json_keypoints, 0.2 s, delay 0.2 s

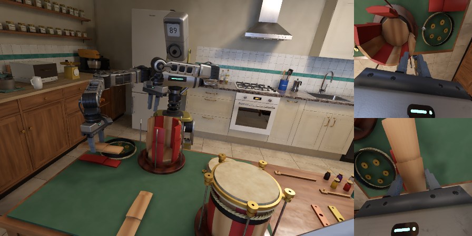R 563 -359 131, 0 7 -100, 96 -27 -2, 55. L 425 -132 279, -4 -9 -100, -51 -86 10, 23. Base. Camera 1304 -87 572, -93 8 -36, 6 99 8
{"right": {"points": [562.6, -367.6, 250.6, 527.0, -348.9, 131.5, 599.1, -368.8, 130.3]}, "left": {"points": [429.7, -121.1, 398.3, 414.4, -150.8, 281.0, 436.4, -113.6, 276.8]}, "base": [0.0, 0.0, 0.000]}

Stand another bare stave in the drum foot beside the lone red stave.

{"right": {"points": [525.5, -325.7, 339.4, 494.6, -290.4, 224.3, 556.9, -308.3, 220.4]}, "left": {"points": [445.3, -88.1, 426.2, 422.6, -137.2, 316.3, 443.8, -94.4, 303.9]}, "base": [0.0, 0.1, 0.000]}
